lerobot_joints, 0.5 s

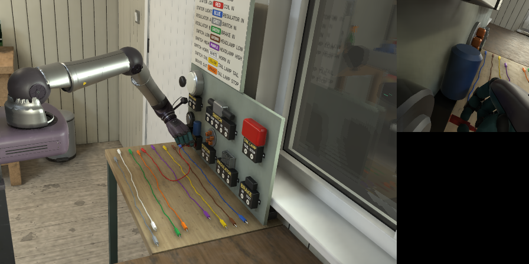R joints -15 83 24 52 99 -82 -19, 676 105 47, 34 -24 -91, -8 -97 23, 0, tips 16 37 106, 18 57 109, 7 45 62, -10 43 56, -22 42 51. Torso joints 756. Base. Camera -78 -1161 742, 49 78 -39, 86 -50 7
{"j1.pos": -15.1, "j2.pos": 83.5, "j3.pos": 24.4, "j4.pos": 52.3, "j5.pos": 99.3, "j6.pos": -82.5, "j7.pos": -18.7, "grip.pos": 0, "thumb_x.pos": 16.5, "thumb_y.pos": 37.2, "thumb_z.pos": 105.9, "index_x.pos": 18.3, "index_y.pos": 56.6, "index_z.pos": 109.4, "middle_x.pos": 6.6, "middle_y.pos": 44.7, "middle_z.pos": 62.3, "ring_x.pos": -9.9, "ring_y.pos": 42.9, "ring_z.pos": 56.1, "little_x.pos": -22.2, "little_y.pos": 42.0, "little_z.pos": 50.9, "t1.pos": 755.8, "forward.pos": 0.0, "left.pos": 0.0, "turn_left.pos": 0.0}

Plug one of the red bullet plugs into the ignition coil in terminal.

{"j1.pos": -14.9, "j2.pos": 82.9, "j3.pos": 24.5, "j4.pos": 53.5, "j5.pos": 99.4, "j6.pos": -82.7, "j7.pos": -18.1, "grip.pos": 9, "thumb_x.pos": 16.3, "thumb_y.pos": 29.3, "thumb_z.pos": 107.0, "index_x.pos": 17.2, "index_y.pos": 63.6, "index_z.pos": 108.9, "middle_x.pos": 6.5, "middle_y.pos": 44.3, "middle_z.pos": 64.7, "ring_x.pos": -10.2, "ring_y.pos": 42.3, "ring_z.pos": 56.9, "little_x.pos": -21.4, "little_y.pos": 41.8, "little_z.pos": 51.1, "t1.pos": 755.8, "forward.pos": 0.4, "left.pos": 0.1, "turn_left.pos": 0.0}
